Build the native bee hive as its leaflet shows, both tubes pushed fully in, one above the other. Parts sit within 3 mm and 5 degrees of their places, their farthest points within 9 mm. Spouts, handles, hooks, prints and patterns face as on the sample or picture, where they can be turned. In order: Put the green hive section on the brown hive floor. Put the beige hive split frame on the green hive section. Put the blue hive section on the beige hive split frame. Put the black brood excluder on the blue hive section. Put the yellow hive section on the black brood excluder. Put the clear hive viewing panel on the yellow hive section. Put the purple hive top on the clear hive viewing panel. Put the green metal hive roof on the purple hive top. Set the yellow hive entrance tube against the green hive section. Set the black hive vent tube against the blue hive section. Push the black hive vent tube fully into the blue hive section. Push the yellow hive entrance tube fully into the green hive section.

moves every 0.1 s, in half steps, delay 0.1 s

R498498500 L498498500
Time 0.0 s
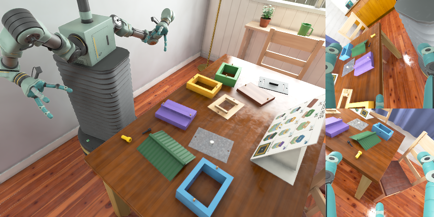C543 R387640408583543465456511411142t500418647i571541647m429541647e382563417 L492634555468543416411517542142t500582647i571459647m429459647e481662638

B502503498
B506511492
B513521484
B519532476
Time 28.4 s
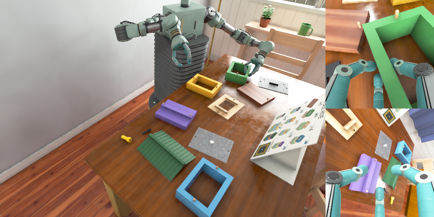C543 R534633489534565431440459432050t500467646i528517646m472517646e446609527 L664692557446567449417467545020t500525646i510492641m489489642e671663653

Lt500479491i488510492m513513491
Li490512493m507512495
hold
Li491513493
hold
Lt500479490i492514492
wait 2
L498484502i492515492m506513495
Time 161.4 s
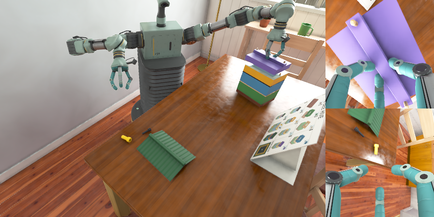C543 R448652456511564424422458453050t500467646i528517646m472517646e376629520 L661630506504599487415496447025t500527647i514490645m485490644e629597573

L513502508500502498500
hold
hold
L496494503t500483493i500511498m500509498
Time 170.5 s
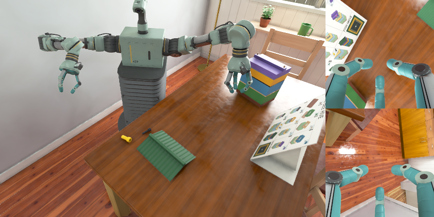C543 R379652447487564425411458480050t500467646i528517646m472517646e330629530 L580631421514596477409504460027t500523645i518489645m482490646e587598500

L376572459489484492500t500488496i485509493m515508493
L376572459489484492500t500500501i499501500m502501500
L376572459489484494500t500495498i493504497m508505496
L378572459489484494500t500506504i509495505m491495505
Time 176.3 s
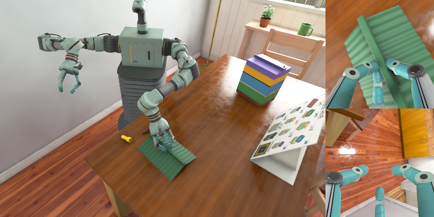C543 R379652447487564425411459480050t500467646i528517646m472517646e330629530 L509691390539585464428504431012t500520648i508493648m494491647e536628461

hold
hold
Lt500498498i499505499m499507500
Lt500497498i498509499m498511501
Lt500495497i497513498m500513500
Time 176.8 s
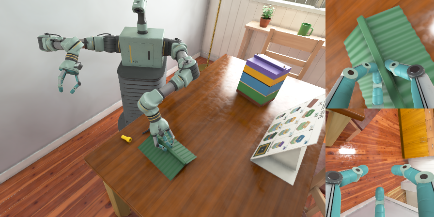C543 R379652447487564425411459480050t500467646i528517646m472517646e330629530 L510691390539585464428504430012t500520648i508492647m495492646e536628461

Lt500485496i497513497m499512500
Lt500485497i495512496m497511500
L502502502i494511494m495510499
Li494509494m493509498
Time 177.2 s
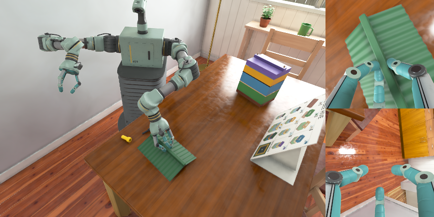C543 R379652447487564425411459480050t500467646i528517646m472517646e330629530 L509691390539585464428503430010t500523650i509497648m496496648e536628461

Li495507495m488506500
Li496506496m488506500
hold
hold
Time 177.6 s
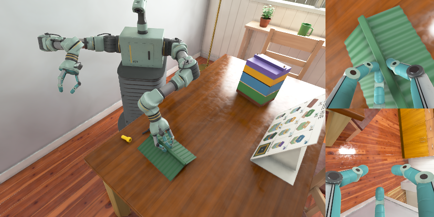C543 R379652447487564425411459480050t500467646i528517646m472517646e330629530 L509691390539585463428503431011t500522650i507495647m493495646e536628461

hold
hold
L503494504e498510498
L503482504e496502499
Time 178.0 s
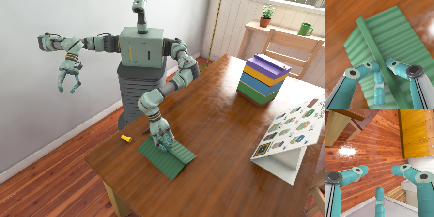C543 R379652447487564425411459480050t500467646i528517646m472517646e330629530 L509691390539585464428503431011t500521650i507494647m492494646e536628461

L503466504
L501448508
L498424523
L493408542
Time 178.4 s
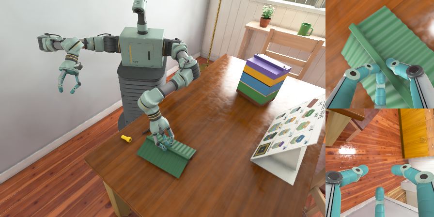C543 R379652447487565425411459480050t500467646i528517646m472517646e330629530 L509687391539585464428504431012t500522650i503494646m489497646e537624461

L489402560
L487406571
L489424569
L491442556
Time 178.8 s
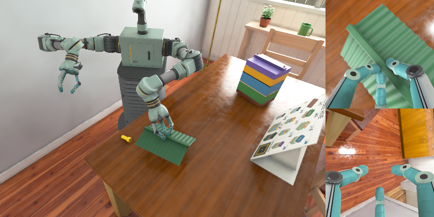C543 R379652447487564425411459480050t500467646i528517646m472517646e330629531 L507671401539585464428503431012t500522650i503494646m489497646e540613465

L496464535
hold
L501490508
hold
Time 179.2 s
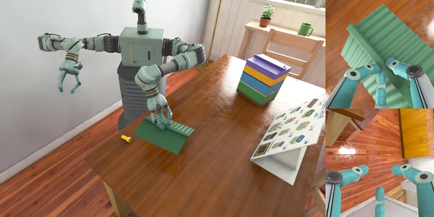C543 R379652447487564425411459480050t500467646i528517646m472517646e330629530 L506667405539585464428504431012t500522650i503494646m489497646e541610466

hold
B500501503
B499502512
B497504525
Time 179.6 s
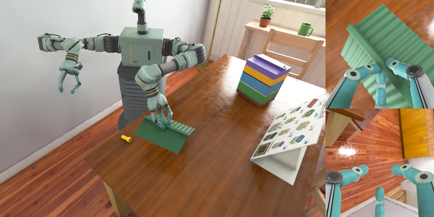C543 R380652446488565425411459479050t500467646i528517646m472517646e331629529 L509667406540585465429504430012t500522650i503494646m488497646e543609467

B495507539
B494510551
B493511562
L503496504 B492512570
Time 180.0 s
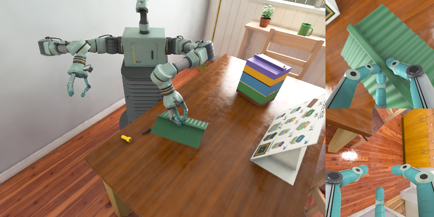C543 R402652437498564424415458467050t500467646i528517646m472517646e341629512 L534667414544585470440504420012t500522650i503494646m488497646e560609480

B491513575
B491514578
B490514579
B491513577
